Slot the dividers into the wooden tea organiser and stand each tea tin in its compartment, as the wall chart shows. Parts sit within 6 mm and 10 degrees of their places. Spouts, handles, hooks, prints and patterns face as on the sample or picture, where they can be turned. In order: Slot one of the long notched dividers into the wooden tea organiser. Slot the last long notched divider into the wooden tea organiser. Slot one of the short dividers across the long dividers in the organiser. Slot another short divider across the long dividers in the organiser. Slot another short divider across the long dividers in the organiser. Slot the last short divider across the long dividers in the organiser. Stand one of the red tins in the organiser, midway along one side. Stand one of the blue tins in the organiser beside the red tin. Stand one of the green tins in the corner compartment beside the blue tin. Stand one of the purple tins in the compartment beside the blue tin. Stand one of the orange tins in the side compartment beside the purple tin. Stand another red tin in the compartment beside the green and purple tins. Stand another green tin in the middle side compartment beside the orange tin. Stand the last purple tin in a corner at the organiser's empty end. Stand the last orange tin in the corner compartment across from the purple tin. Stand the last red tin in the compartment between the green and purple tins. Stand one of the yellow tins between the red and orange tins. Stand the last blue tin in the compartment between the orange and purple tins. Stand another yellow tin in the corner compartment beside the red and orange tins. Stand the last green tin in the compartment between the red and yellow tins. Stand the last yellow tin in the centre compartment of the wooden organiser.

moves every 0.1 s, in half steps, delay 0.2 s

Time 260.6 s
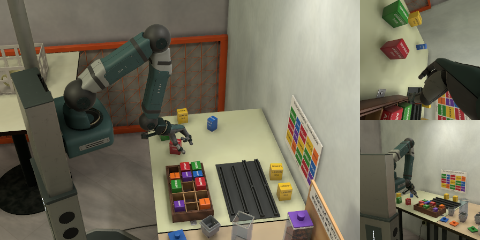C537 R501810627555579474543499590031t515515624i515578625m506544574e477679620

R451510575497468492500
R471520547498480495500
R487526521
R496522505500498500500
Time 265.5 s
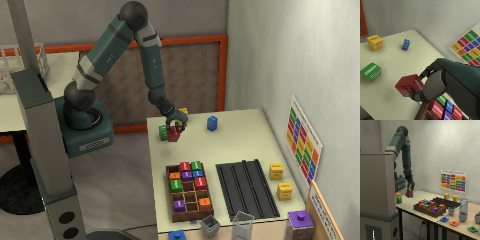C537 R493798631476596512597522513021t516521624i515572625m506544566e461655609

R506500436505566530500
R504502435503568529500
R504502437504568527500
R504502437502566527500
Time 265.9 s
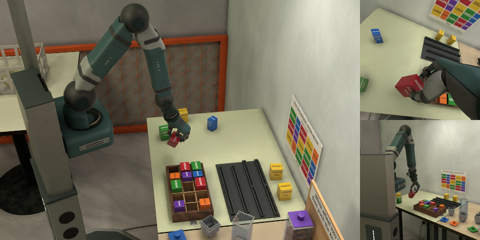C537 R493797619466588532584544467021t516521624i515572625m506544566e463654601

R502500436500566526500
R501500438500568526500
R500500440499568525500
R499500442496568526500
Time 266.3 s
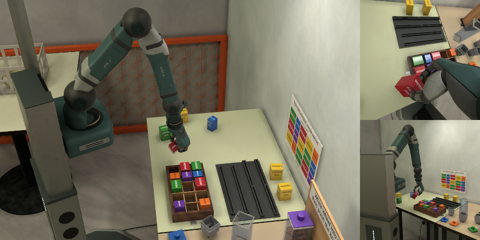C537 R494797606471581551547558434021t516522624i515572625m506544566e465655593

R499500444496568526500
R500500446493566528500
R499500448492566527500
R498500450489566528500
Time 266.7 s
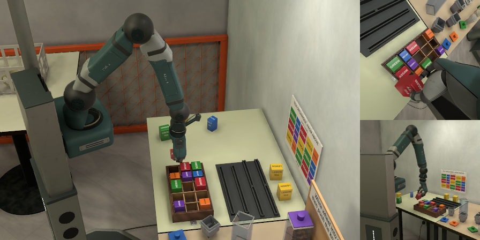C537 R494797593484578560496561421021t516522624i515572625m506544566e467657584

R498498450488566530500
R501498449486564529500
R501498449484564530500
R501498449483562532500
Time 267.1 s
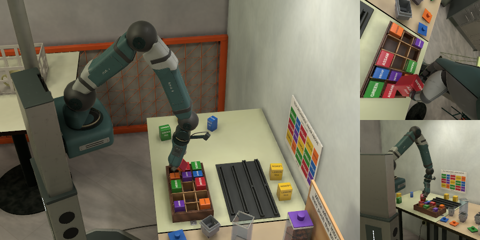C537 R494797581497581559445548431021t516522624i515572625m506544566e470660577

R504498448480560533500
R504498448480560535500
R505498450478554534500
R504500457479546531500
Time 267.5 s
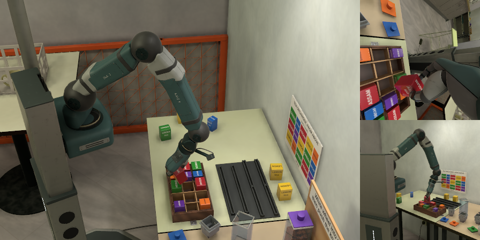C537 R495797568502588547411523461021t516522624i515572625m506544566e475667569

R503512471486530520500
R501522486494514510500
R501518496
R502510501
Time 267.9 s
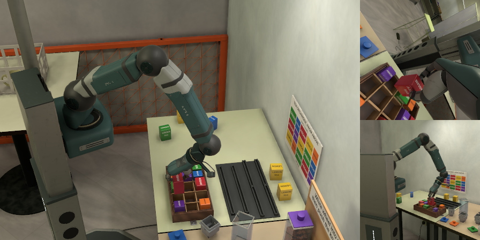C537 R495798560497593536401501488021t516522624i515572625m506544566e478675564

hold
R499502502
hold
hold
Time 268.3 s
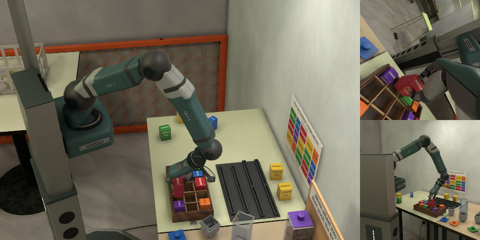C537 R495800559496593536401500488021t516522624i515572625m506544566e479676563

R501514503499500502500
R501530503500500504500
R501538503
R502536501
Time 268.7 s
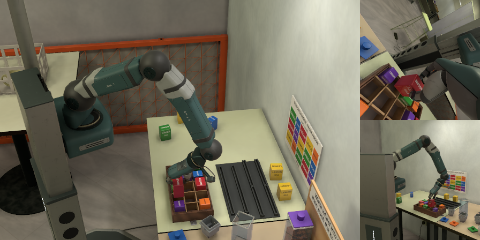C537 R495803560495593536401499488021t516522624i515572625m506544566e481679563

R498534499
R499530497
R499532497500502500500
R498534499
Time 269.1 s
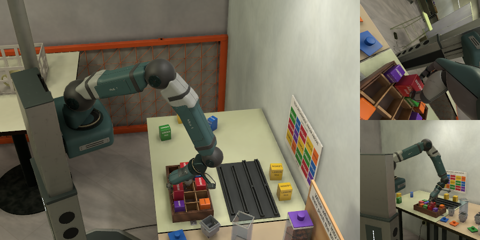C537 R495811560494593536401498488021t516522624i515572625m506544566e484685562

R498532499
R498526499
R498516499
hold
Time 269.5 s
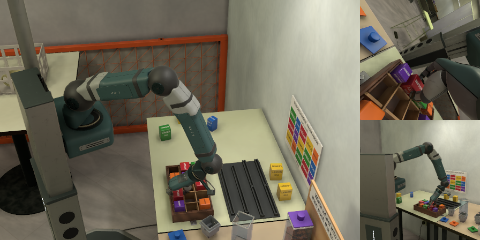C537 R495818560494593536401498489021t516521624i515572625m506544566e486691561

hold
Rt501504500i500496500
Rt500501500i500499500
R499500502t500499500i500501500
Rt500497500i500503500
Rt500497500i500503500
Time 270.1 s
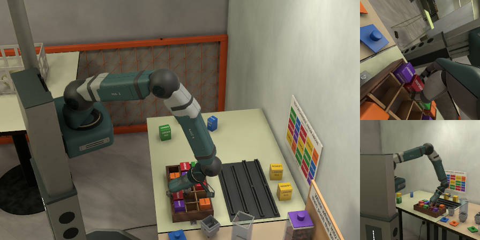C537 R495819559494593536401498489023t515520624i515572625m506544566e486691561

hold
Rm500500502
Rt500499500i500501500m500500505
R500496500i500501500m500500506
R500480500i500501500m500500505
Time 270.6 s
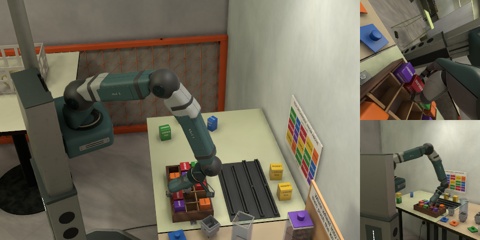C537 R495819560494593536401498489027t515518624i515575625m506544567e486691561

R502460501500498500500m500500503
R515442506505490493500m500500502
R532432511510478485500t500494500i500506500
R551452518517464474500t500492500i500507500m500500501
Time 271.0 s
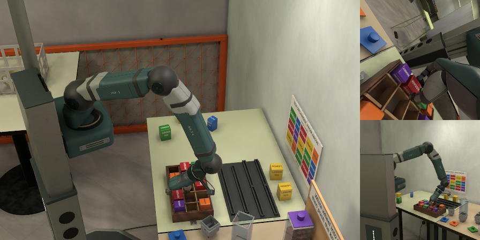C537 R495813560495593536401499488028t515517624i515576625m506544573e483685563

R566478524520452465500
R576494526521446463500i500503500
R578500525521444463500
R578502525518442464500
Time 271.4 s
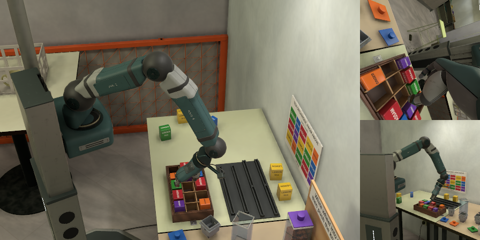C537 R508804565501588548411523461038t515510624i515583625m506544574e481677568

R578502525516442465500
R580502525514440465500
R580502525510440465500
R581500528508438464500
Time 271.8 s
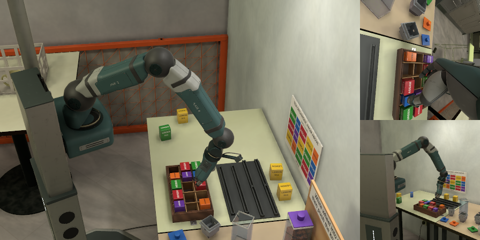C537 R525804571499581559445549433039t515510624i515583625m506544574e483678573

R581500528505438465500
R581500528502438468500
R581500530500438468500
R581500530497438469500
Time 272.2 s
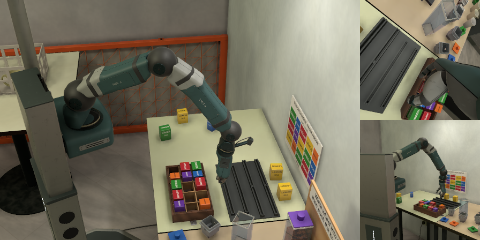C537 R543804578490578561494561421039t515510624i515583625m506544574e485681577

R582498532495438468500
R581498534491438468500
R581498534489438468500
R581498534487438469500
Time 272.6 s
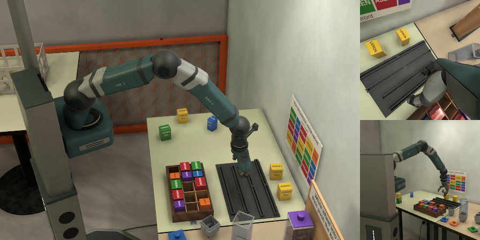C537 R560804584481583552545555429039t515510624i515583625m506544574e488687581

R578500535485440468500
R578500537481442467500
R580498538478442468500
R578500537476444469500
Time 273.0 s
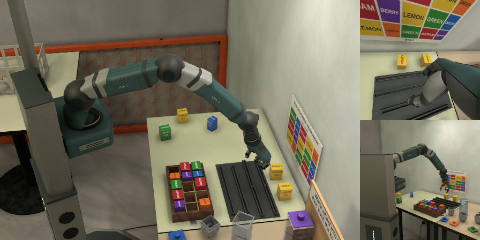C537 R577804591481592533583533455039t515510624i515583625m506544574e491694586

R572508535476448469500
R559526530477456471500
R544544524483468478500
R525546514490484487500
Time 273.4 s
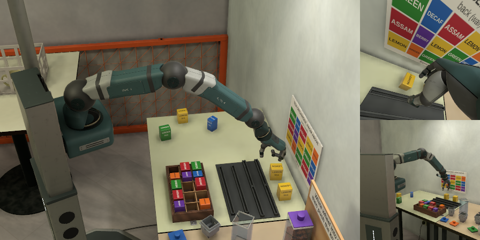C537 R594805597493599510599508489039t515510624i515583625m506544574e494706590

R507540503
R501526498
R501512498500500500500
R500504500
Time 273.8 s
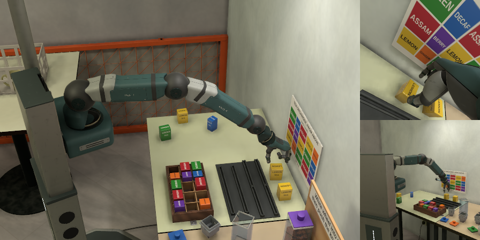C537 R599813600500600503600500500039t515510624i515583625m506544574e495715591

hold
hold
hold
R498514499500502500500
R496528499503502499500
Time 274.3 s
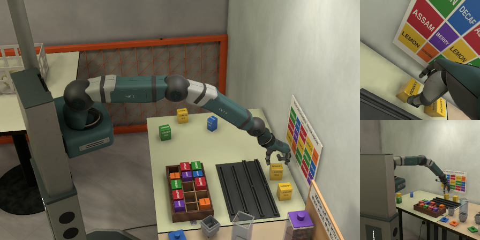C537 R599814600500600503600500500039t515510624i515583625m506544574e495716591

R498532499
R500524500
R498514499
R500504500500500500500
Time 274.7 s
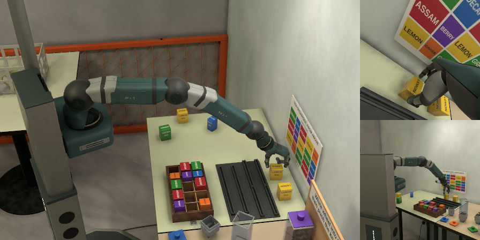C537 R598820599501600504600500499039t515510624i515583625m506544574e495721591

hold
Rt500506500i500495500
hold
Ri500495500
